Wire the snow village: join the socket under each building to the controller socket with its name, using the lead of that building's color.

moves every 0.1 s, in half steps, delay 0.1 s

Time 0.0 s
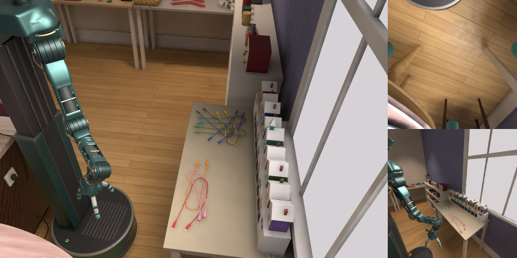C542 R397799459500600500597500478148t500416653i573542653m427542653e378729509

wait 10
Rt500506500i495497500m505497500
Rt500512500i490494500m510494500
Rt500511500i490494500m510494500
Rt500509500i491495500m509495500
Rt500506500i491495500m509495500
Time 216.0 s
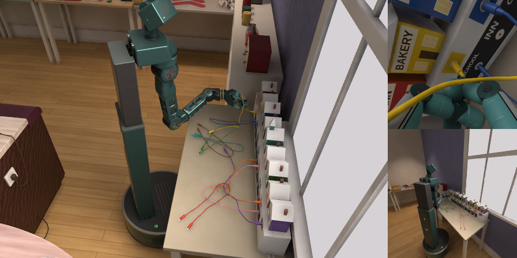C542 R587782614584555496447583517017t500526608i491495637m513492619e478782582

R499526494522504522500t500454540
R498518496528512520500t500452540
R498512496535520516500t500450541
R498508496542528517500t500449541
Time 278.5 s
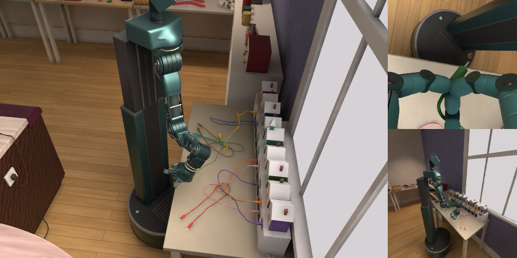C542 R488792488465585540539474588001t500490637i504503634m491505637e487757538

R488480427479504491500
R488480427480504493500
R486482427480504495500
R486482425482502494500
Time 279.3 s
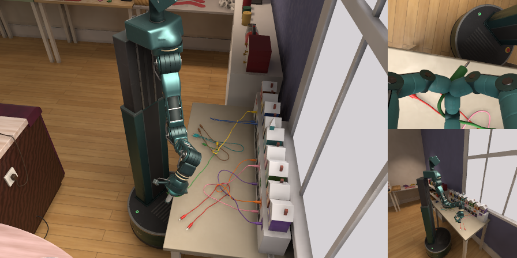C542 R482785455476595519542493590001t500490637i504503634m491505637e488751520

R478486427491502498500t500509494i492495494m511494491
R479486431493502498500t500510493i491495493m512493490
R479490439496502499500t500509494i492495494m511494491
R481492449496502499500t500508494i493496495m510494492
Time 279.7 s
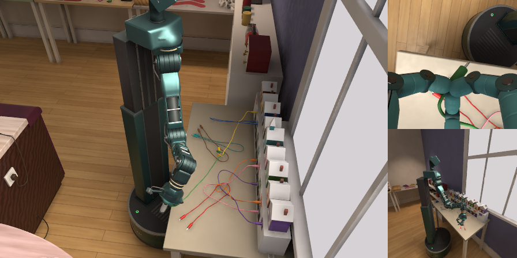C542 R479782442477596515543496590001t500490637i504503634m491505637e487747512

R486494458
R490494467
R493496481
hold
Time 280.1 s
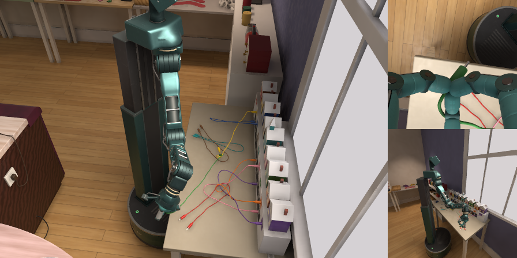C542 R476781434478596514544497590001t500490637i504503634m491505637e486742505

hold
hold
hold
hold
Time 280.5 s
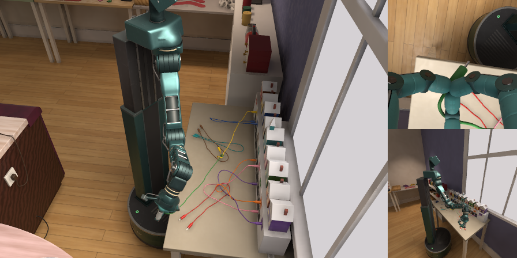C542 R475781434477596514544497590001t500490637i504503634m491505637e486742505

hold
hold
hold
hold
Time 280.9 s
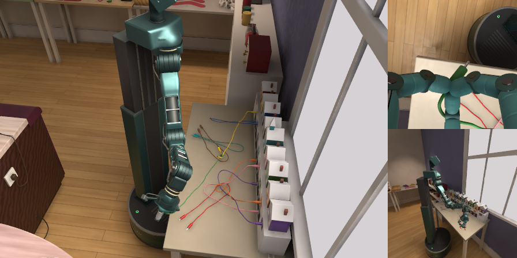C542 R476781434477596514544497590001t500490637i504503634m491505637e486742505

hold
hold
hold
hold
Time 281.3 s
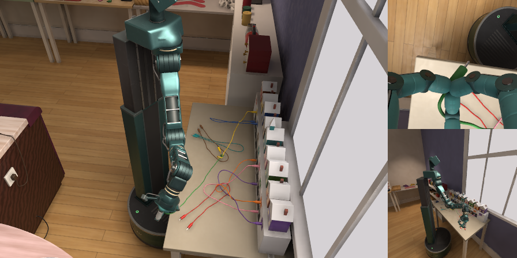C542 R476781434477596514544497590001t500490637i504503634m491505637e486742505

hold
hold
hold
hold
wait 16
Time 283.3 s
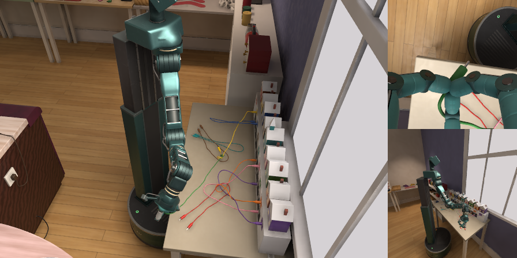C542 R476781434477596514544497590001t500490637i504503634m491505637e486742505

hold
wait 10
R486502487498502499500
R471502474496502499500
R456502462491502498500
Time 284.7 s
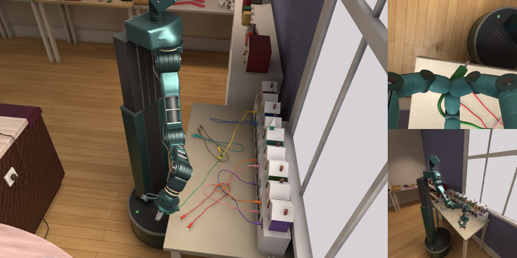C542 R475781433478597513544498590001t500490637i504503634m491505637e486742504

R451504459489502499500
R446504458489502499500m511494491
R446504458491502498500m510494492
R444502458491502498500
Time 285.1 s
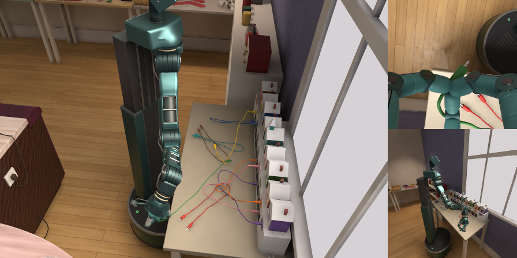C542 R465782425479597508545503589001t500490637i505503634m491505637e481739501

R444502458491502498500
R445502460491502498500
R445502462
R451502469498502499500
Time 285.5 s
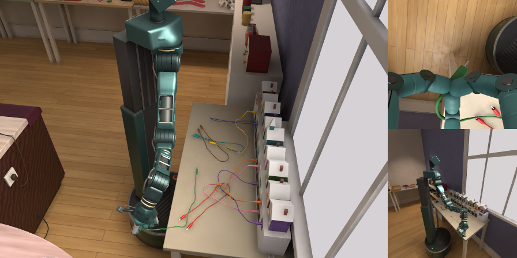C542 R454783416481598503547507588001t500490637i505503634m491505637e476735496

R458502473t500509494
R470502479503500497500t500508494
R478500485508500498500
hold
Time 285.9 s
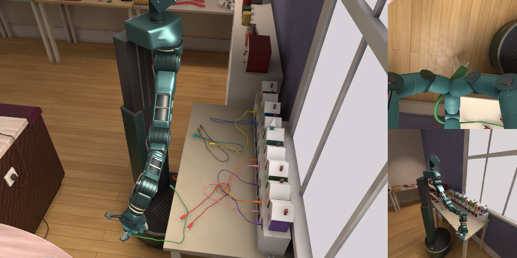C542 R445783410482598503548506588001t500490637i505503635m491505637e471728490

hold
hold
hold
R500498500
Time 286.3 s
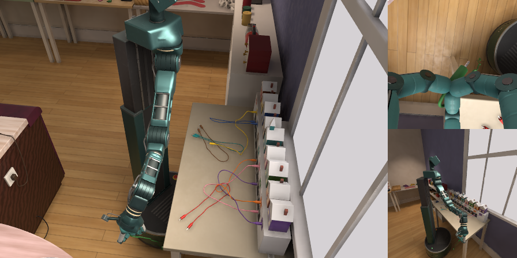C542 R444783410482598506548503588001t500490637i505503635m491505637e470724487

hold
hold
R500498500
R500498500
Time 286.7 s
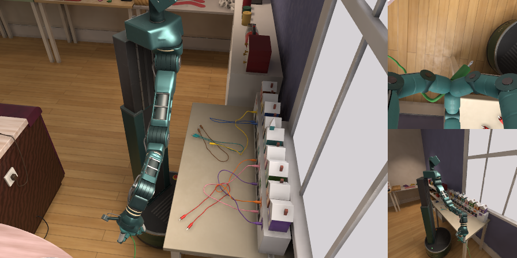C542 R444783409482598506548503588001t500490637i505503635m491505637e470724487

hold
hold
hold
hold
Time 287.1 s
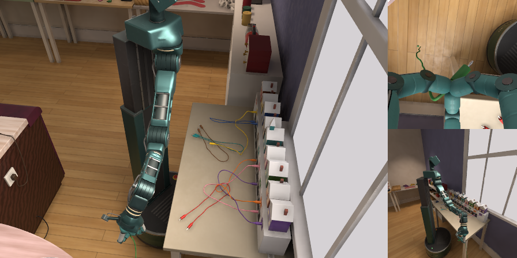C542 R444783409482598506548503588001t500490637i505503635m491505637e470724487

hold
hold
hold
hold
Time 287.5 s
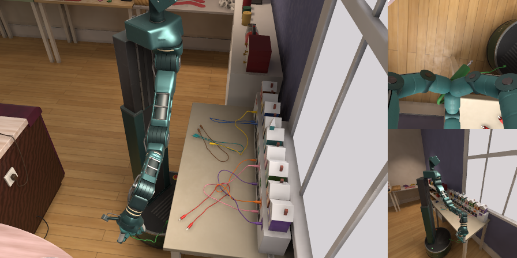C542 R444783409482598506548503588001t500490637i505503635m491505637e470724487

hold
hold
hold
hold
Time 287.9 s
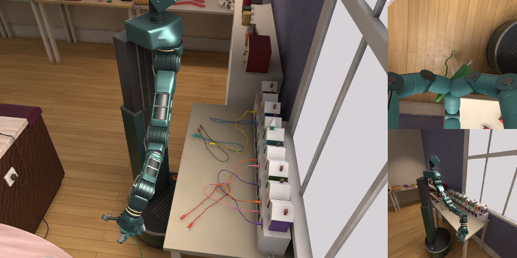C542 R444783409482598506548503588001t500490637i505503635m491505637e470724487

hold
hold
hold
hold
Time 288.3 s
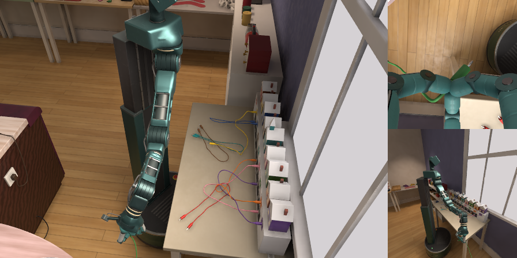C542 R444783409482598506548503588001t500490637i505503635m491505637e470724487

hold
hold
hold
hold
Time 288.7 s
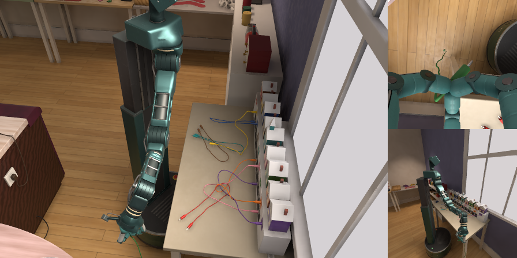C542 R444783409482598506548503588001t500490637i505503635m491505637e470724487

hold
hold
hold
hold
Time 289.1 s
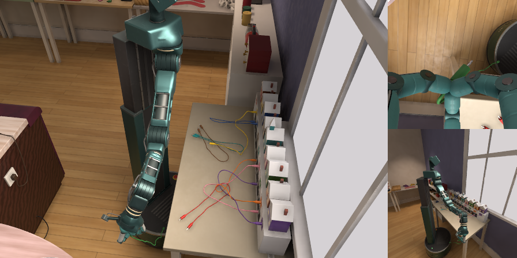C542 R444783409482598506548503588001t500490637i505503635m491505637e470724487

hold
hold
hold
hold
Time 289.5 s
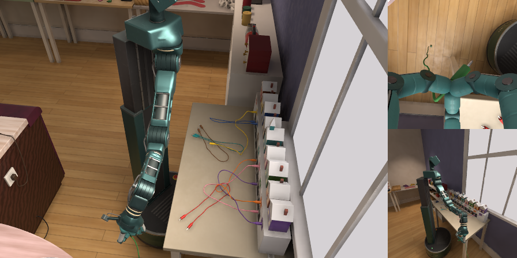C542 R444783409482598506548503588001t500490637i505503635m491505637e470724487

hold
hold
hold
hold
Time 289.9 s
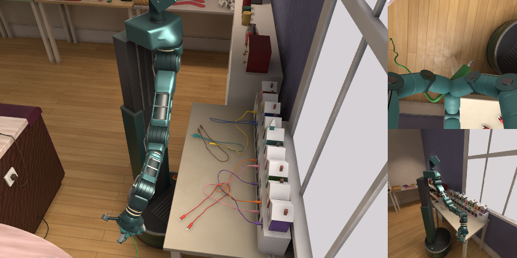C542 R444783409482598506548503588001t500490637i505503635m491505637e470724487

hold
hold
hold
hold
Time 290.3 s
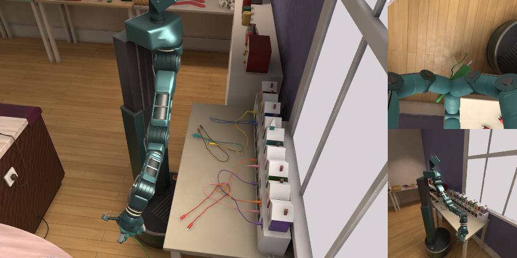C542 R444783409482598506548503588001t500490637i505503635m491505637e470724487

hold
hold
hold
hold
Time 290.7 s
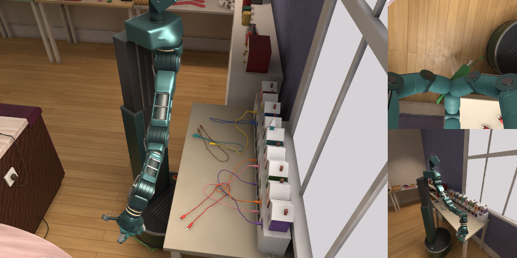C542 R444783409482598506548503588001t500490637i505503635m491505637e470724487

hold
hold
hold
hold
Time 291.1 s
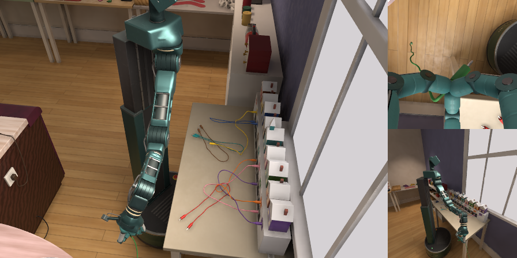C542 R444783409482598506548503588001t500490637i505503635m491505637e470724487

hold
hold
hold
hold
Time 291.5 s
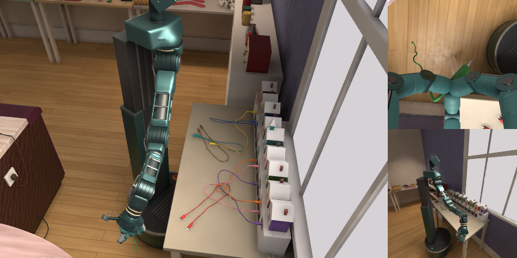C542 R444783409482598506548503588001t500490637i505503635m491505637e470724487

R508500498492516483500
R517500494486532466500
R524496488481544455500
R526488481478548452500
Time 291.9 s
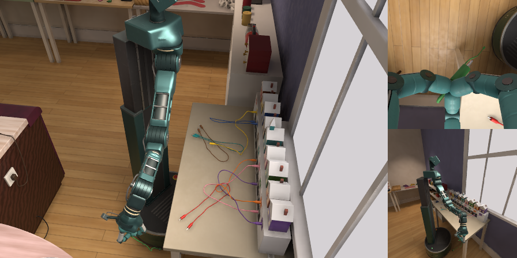C542 R446783409497600501560501580001t500490637i505503635m491505637e467724488

R527480477477550448500
R527474475479552448500
R524466471481552447500
R519460469481552447500
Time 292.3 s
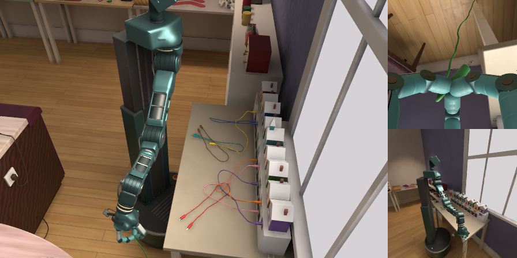C542 R453779403530594481582485555001t500490637i505503635m491505637e463725489

R513452468482552445500
R509448469482552445500
R504440468484552444500
R503438468486550444500
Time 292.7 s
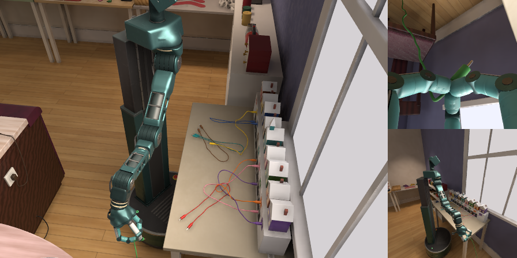C542 R456770397549576458587461530001t500490637i505503635m491505637e460725490

R496432468488550441500
R490430469488550441500
R486426475490548441500
R480426478491546440500
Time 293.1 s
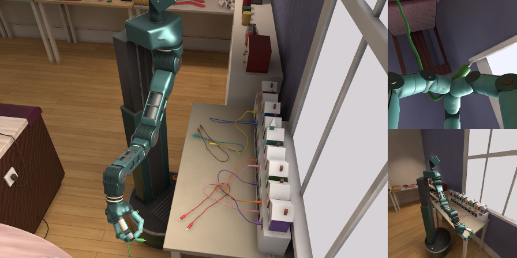C542 R455755389555550433571430506001t500490637i505503635m491505637e457726491

R477424483495546437500
R476424485496544435500
R475424490498542435500
R474426494500540434500
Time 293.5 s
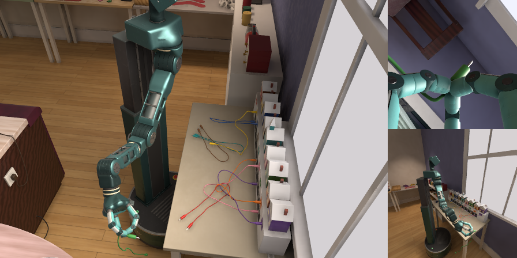C542 R451739385545524414534406492001t500490637i505503635m491505637e454726492

R475426500502538434500
R479430505504536431500t500508495
R484430512508532430500
R490430517511528429500
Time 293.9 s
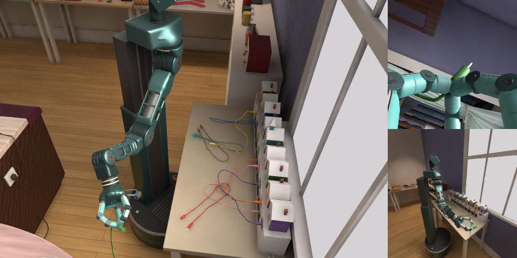C542 R445722384525507403478403487000t500490637i505503635m491505637e451727494

R500428525515524428500t500509494i491495493m511494491
R512428534517520428500t500510493i490494492m512493490
R528422549518514430500t500511492i489494491m514492488
R545416559519506436500
